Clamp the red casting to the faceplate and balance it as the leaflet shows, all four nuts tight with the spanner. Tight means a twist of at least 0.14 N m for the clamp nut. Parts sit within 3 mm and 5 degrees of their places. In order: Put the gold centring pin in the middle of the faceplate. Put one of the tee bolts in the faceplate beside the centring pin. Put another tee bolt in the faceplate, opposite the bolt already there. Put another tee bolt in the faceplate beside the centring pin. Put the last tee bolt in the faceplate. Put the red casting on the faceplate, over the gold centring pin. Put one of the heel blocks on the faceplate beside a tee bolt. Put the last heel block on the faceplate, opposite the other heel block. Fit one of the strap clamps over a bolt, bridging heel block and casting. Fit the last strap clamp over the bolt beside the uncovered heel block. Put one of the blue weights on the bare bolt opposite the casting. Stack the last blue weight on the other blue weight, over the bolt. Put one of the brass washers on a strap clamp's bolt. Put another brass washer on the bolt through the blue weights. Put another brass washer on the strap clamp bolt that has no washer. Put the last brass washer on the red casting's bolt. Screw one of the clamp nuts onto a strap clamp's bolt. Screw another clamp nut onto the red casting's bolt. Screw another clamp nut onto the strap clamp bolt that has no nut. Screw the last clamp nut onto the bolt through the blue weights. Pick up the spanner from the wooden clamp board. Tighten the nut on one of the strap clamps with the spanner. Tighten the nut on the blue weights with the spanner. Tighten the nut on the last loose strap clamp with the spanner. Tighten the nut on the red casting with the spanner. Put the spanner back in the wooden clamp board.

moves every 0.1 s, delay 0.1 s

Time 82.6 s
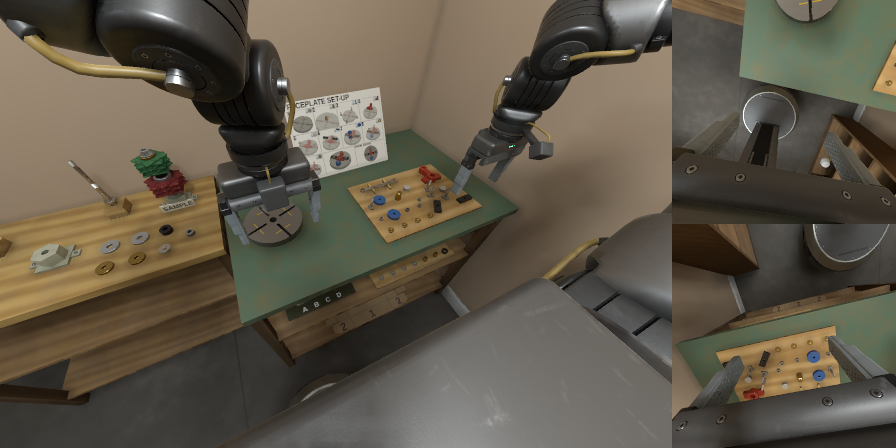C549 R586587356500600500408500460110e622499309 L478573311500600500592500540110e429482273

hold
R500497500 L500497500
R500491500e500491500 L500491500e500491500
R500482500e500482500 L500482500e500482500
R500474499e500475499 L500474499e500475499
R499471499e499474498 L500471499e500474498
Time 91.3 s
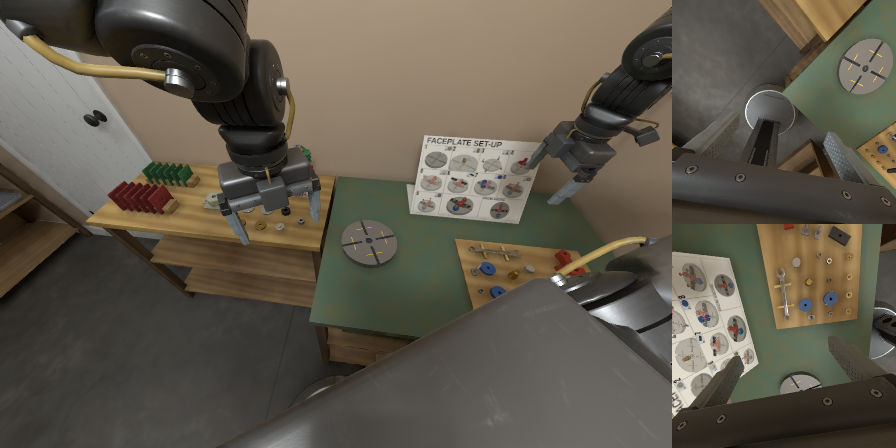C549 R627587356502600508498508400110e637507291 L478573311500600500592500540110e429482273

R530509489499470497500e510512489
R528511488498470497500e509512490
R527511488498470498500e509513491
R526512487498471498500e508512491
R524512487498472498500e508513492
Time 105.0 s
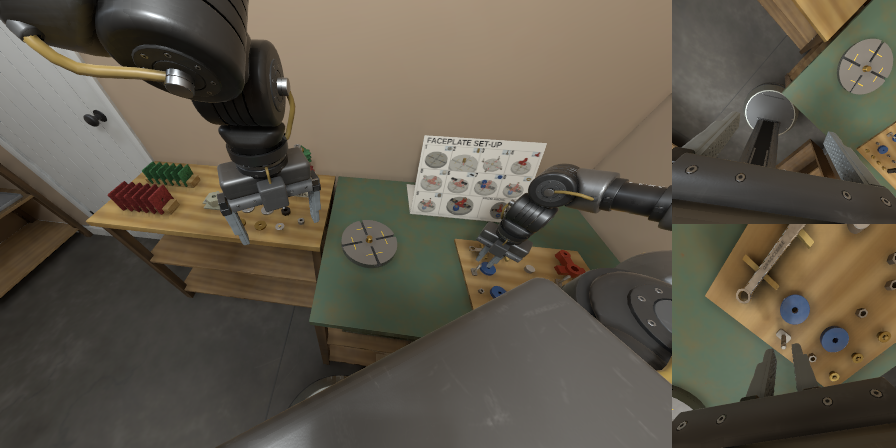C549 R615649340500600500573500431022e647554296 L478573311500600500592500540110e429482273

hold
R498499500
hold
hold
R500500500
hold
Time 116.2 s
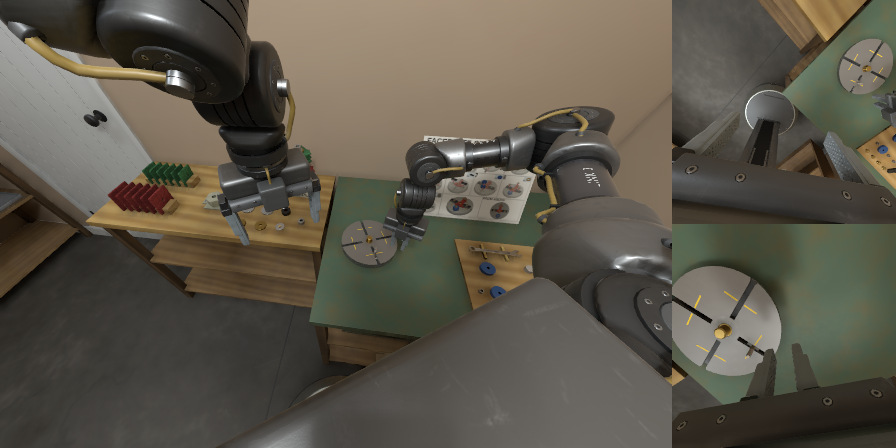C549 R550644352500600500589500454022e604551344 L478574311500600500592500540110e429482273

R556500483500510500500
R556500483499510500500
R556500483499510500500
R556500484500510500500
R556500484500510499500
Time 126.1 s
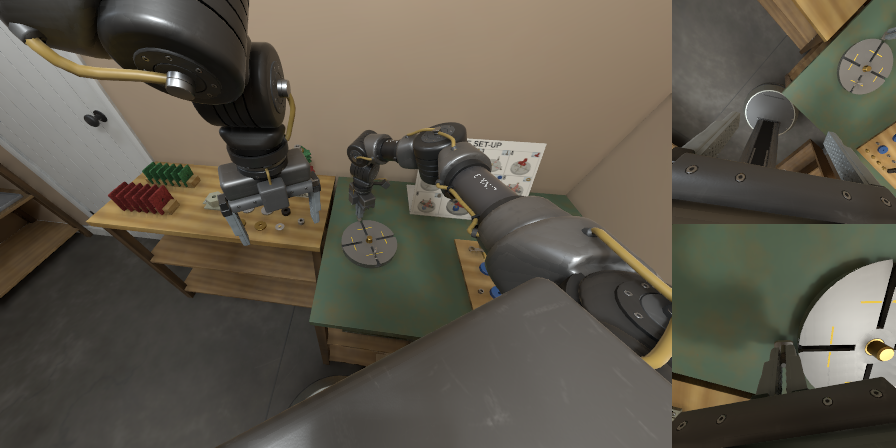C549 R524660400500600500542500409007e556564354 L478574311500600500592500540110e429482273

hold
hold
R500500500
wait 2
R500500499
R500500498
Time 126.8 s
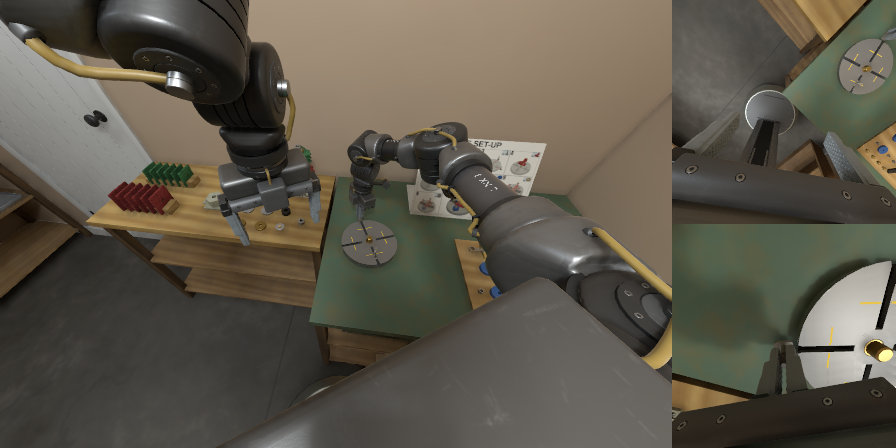C549 R524660400500600500542500409007e557564354 L478574311500600500592500540110e429482273

R500500496
R500500496
R501500496
R501500497
R500501498
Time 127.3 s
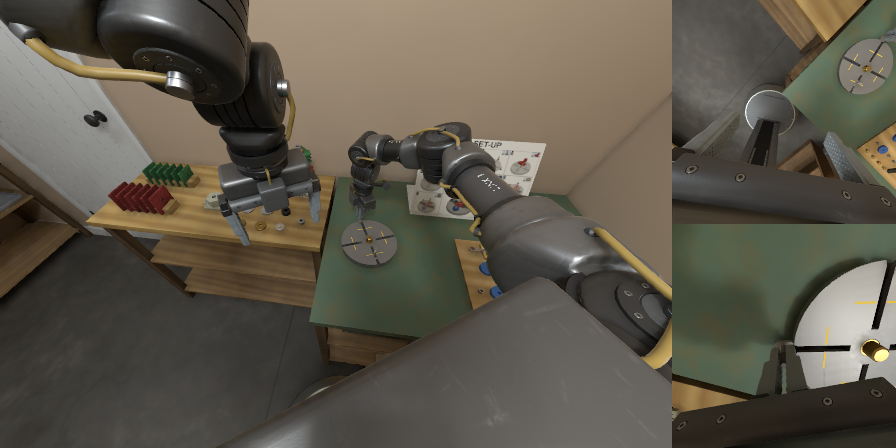C549 R525660398500600500542500409007e559564354 L478574311500600500592500540110e429482273

R500502499
hold
R500502500
R500502499
hold
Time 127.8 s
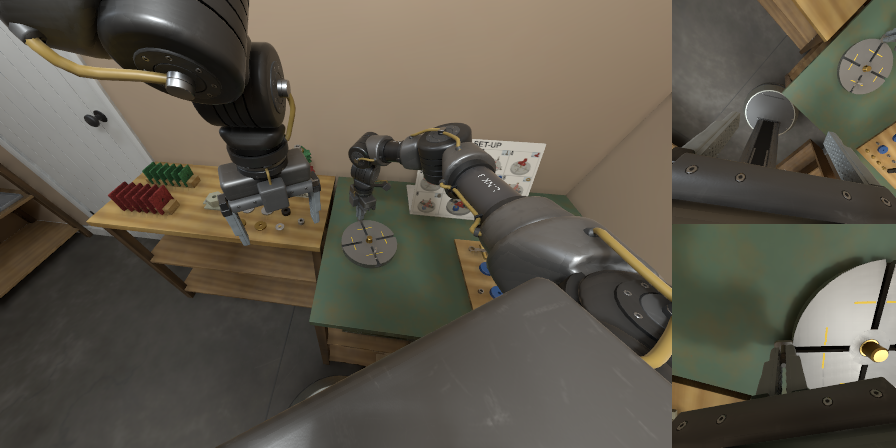C549 R525660398500600500542500409007e559564355 L478574311500600500592500540110e429482274

hold
R501502498
R501502496
R501501495
R501501494
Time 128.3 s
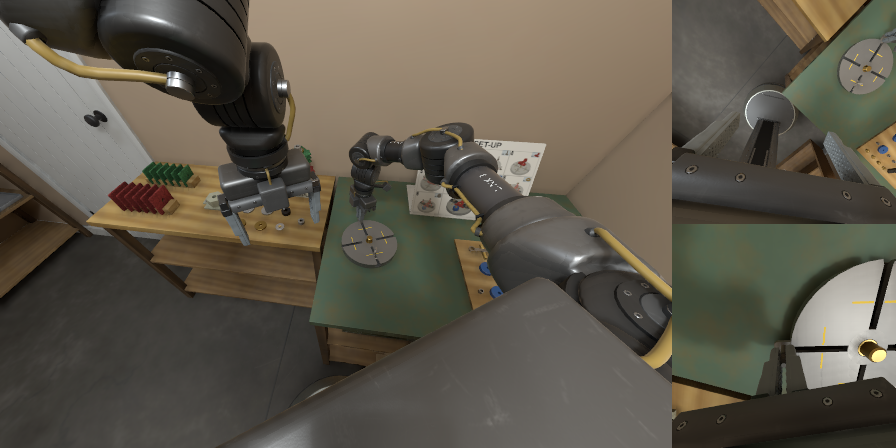C549 R525660397500600501542501409007e560564355 L478574311500600500592500540110e429482274

R502501494
R502501494
R502501494
R501501494
R501501494
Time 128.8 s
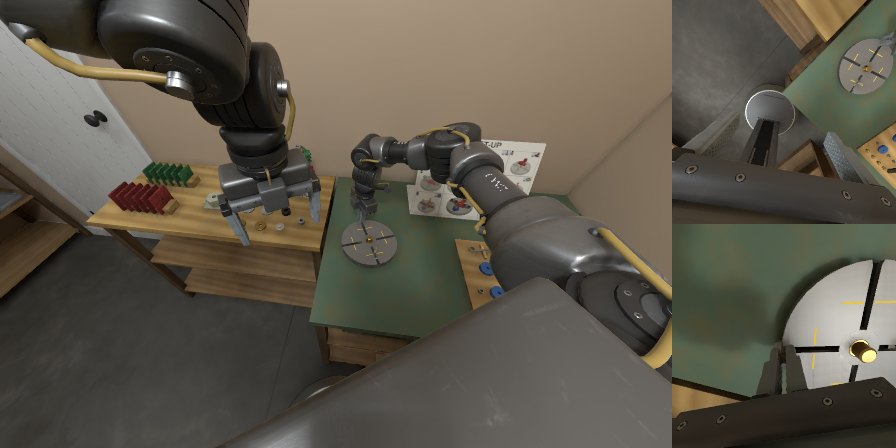C549 R526660394500600500542500409007e563564354 L478574311500600500592500540110e429482273

R501501493
R502501493
R502501494e506498500
R502501494e504496501
R501501494e503497501
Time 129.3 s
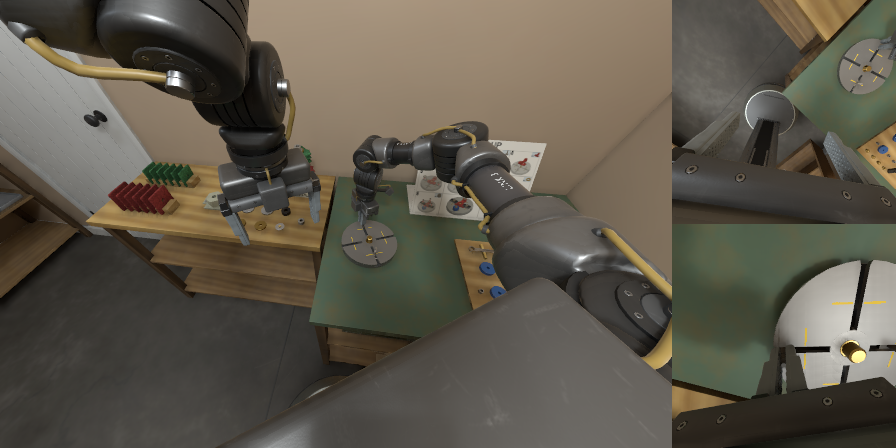C549 R526660391500600501542501409007e566563354 L478573311500600500592500540110e429482273

R501501494e506500499
R501501494e506501499
R502501494
R502501494
R502501494
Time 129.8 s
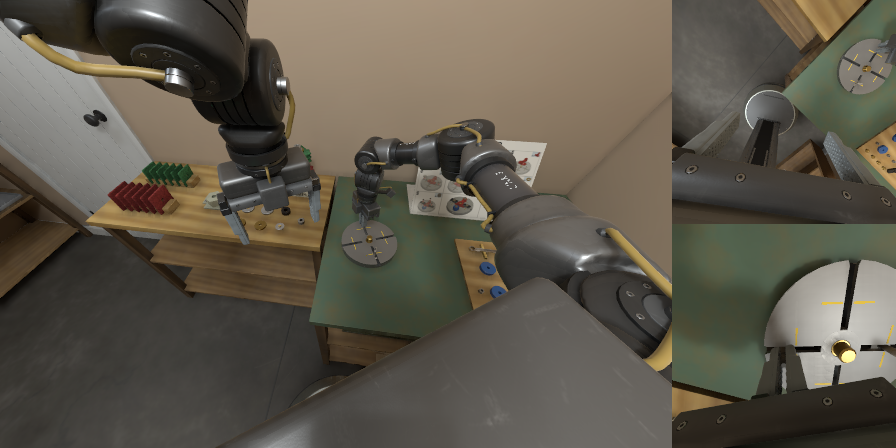C549 R527660388500600500542501409007e569562354 L478573311500600500592500540110e429482273

R501501494
R501501494
R501501494
R502501494
hold
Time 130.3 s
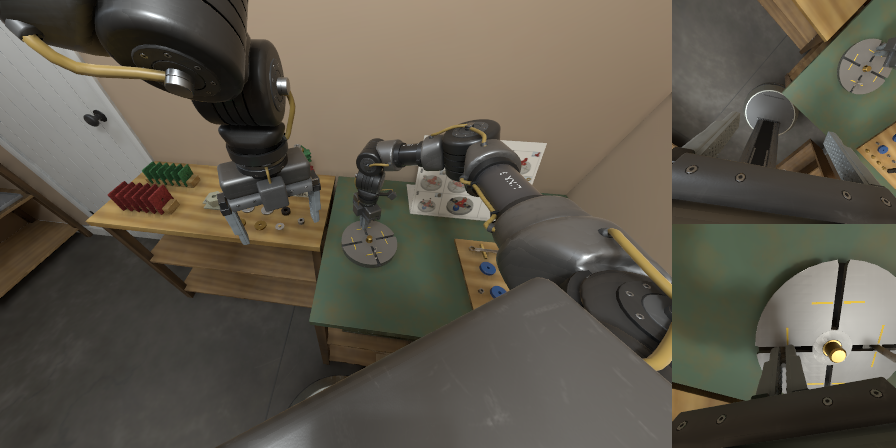C549 R527660386500600501542501409007e571562354 L478573311500600500592500540110e429482273

R501501497
R501501498499500500515
hold
hold
hold
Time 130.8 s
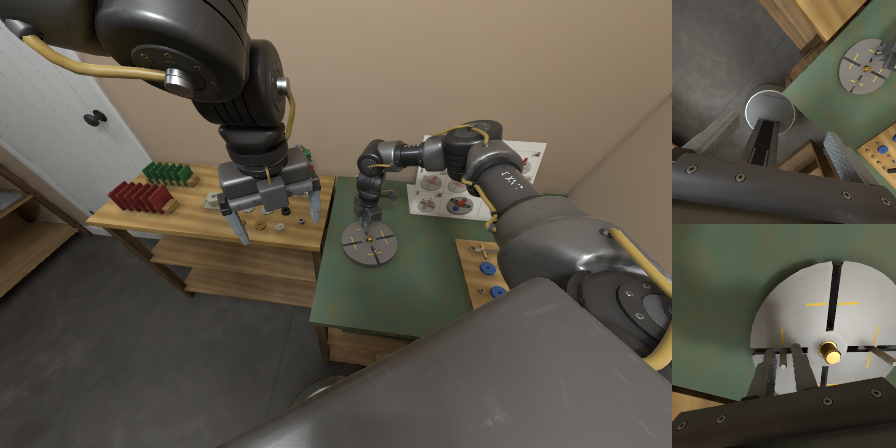C549 R528660384500600500542500409022e572562354 L478573311500600500592500540110e429482273

R499499500
hold
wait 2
R500493500
R500485500501500500500
R500478500
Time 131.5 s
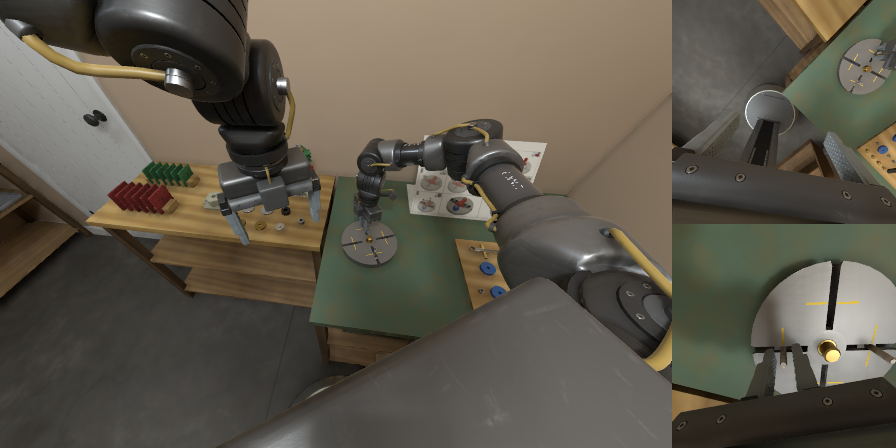C549 R528659384500600500542500409022e572562354 L478573311500600500592500540110e429482273

R501475499
R505472498
R512472495
R527480488
R543489482
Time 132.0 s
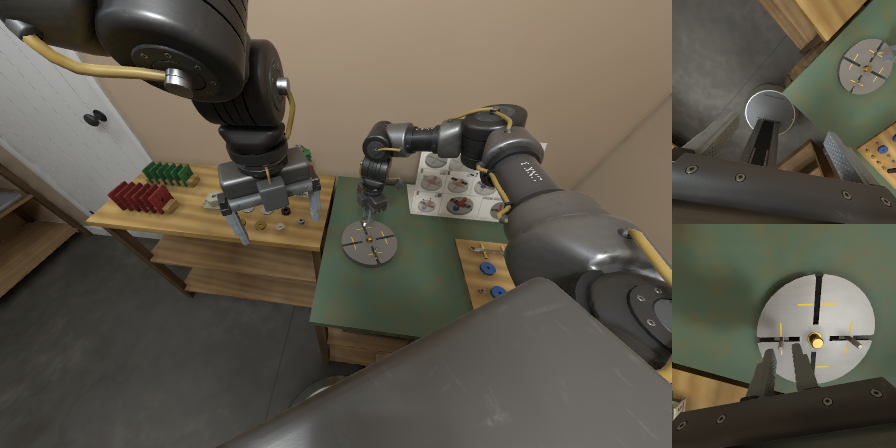C549 R530647384500600501542501409022e577555353 L478573311500600500592500540110e429482273

R553496478499501500500e552493484
R556499476
R556500475500501500500
R555500476500501500500
R554500477
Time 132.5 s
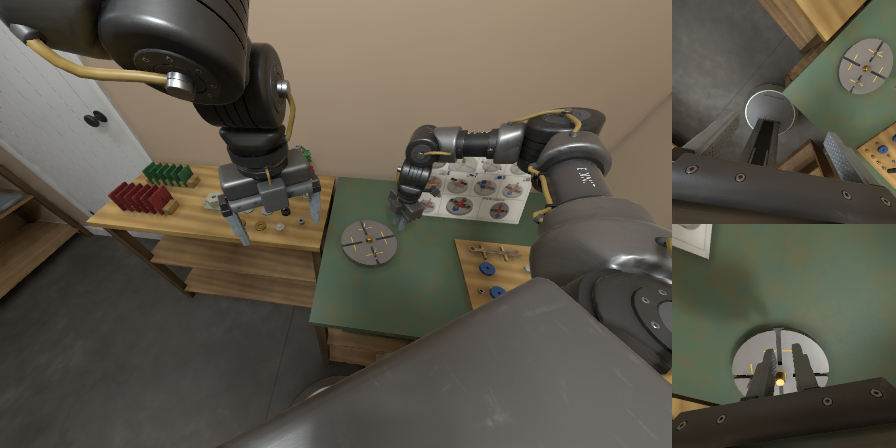C549 R554645373500600500541501409022e602552345 L478574311500600500592500540110e429482273

R556500477
R556500476500501500500
R556500476
R555500476500501500500
R555500477
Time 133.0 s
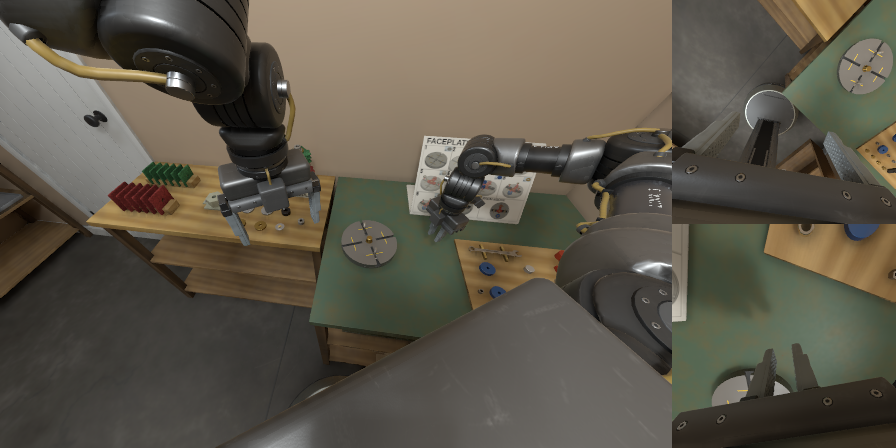C549 R584645361499600501540501408022e626553327 L478574311500600500592500540110e429482273

R555500476499501499500
R555500476
R556500476500501500500
R556500476500501500500e524504452
R555500477500501500500e519507455
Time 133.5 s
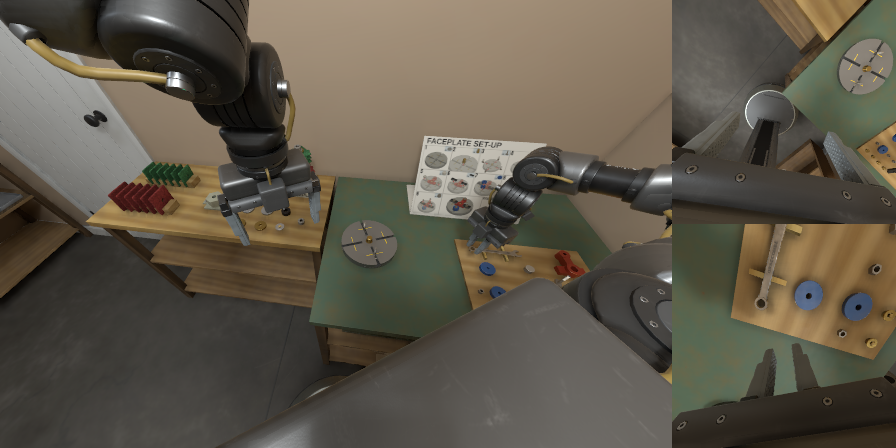C549 R612645349499600500539501408022e643553305 L478574311500600500592500540110e429482273

R554500477e517505457
R554500477500501500500e514497460
R555500476e511490465
R556499476500502499500e508489468
R556499477
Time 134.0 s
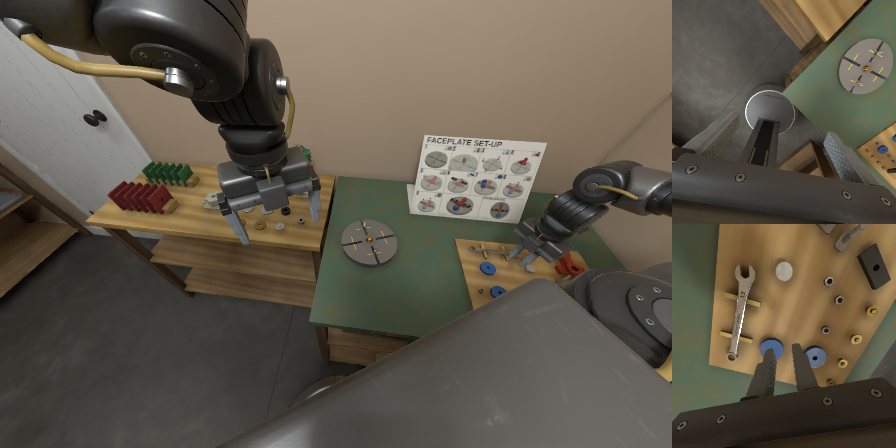C549 R639644337499600500537500407022e651553284 L478573311500600500592500540110e429482273

R555499477
R554500477
R553500478500501500500
R549502479
R536509485e501503496 Le499500500
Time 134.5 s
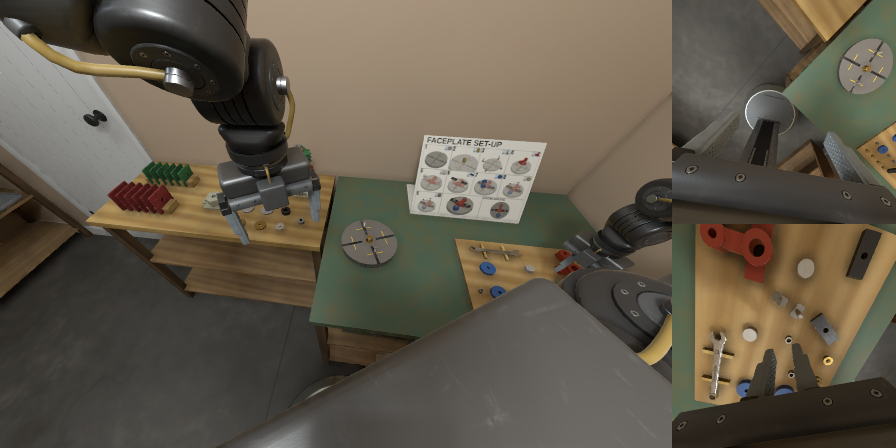C549 R666644326499600500536500407022e653549273 L478573311500600500592500540110e429482273

R521515490
R509512497
hold
hold
hold
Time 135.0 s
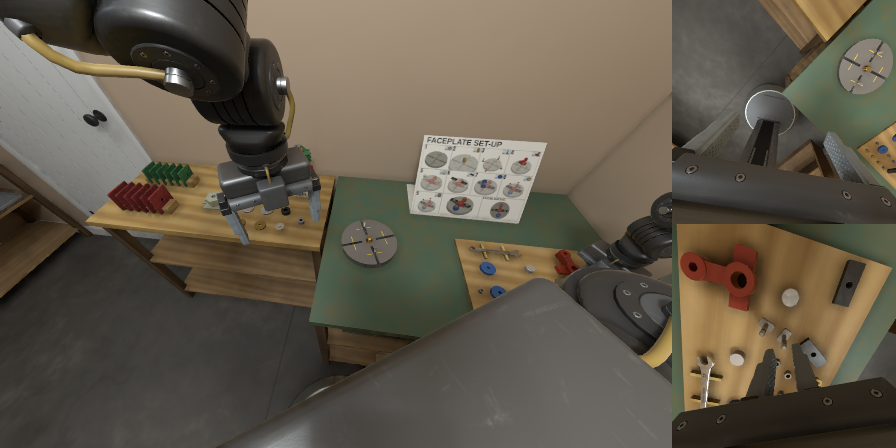C549 R674649322499600500535500406022e653550273 L478573311500600500592500540110e429482273

hold
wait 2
R499500500
hold
hold
R499500500
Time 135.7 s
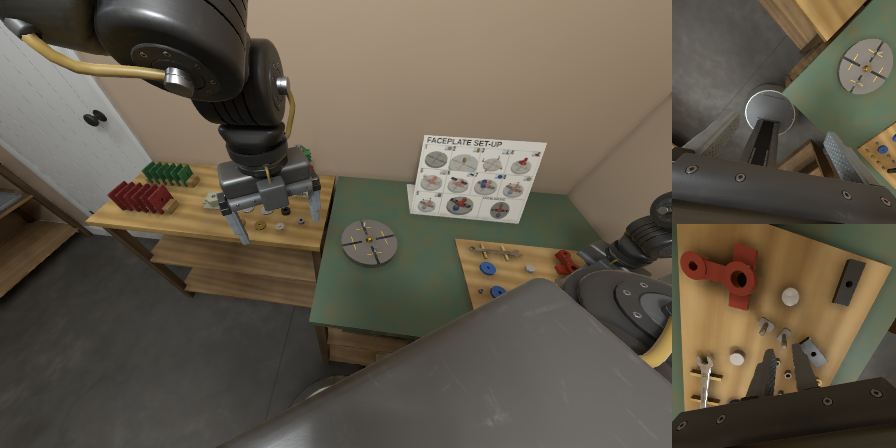C549 R674649323499600500535500406022e653550273 L478573311500600500592500540110e429482273

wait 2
R500507500
R500515499500501499500
R500521500
R500522500
R500519500
